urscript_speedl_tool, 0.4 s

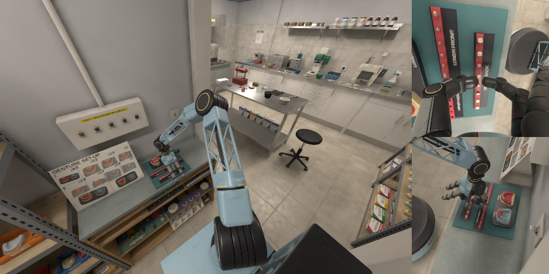R -258 875 658, 11 99 -8, 61 -14 -78, 6, tips 0 -16 158, 30 122 159, 0 13 160, -30 125 157. Camera 914, 0 64 77, 100 0 0

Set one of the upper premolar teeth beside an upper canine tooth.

speedl(in_tool([-0.002, -0.005, 0.032, 0.00, 0.00, 0.00]), a=5)
rq_move(244)
set_thumb([0.000, 0.000, 0.000])
set_index([0.000, 0.000, 0.000])
set_middle([0.000, 0.000, 0.000])
set_ring([0.000, 0.000, 0.000])
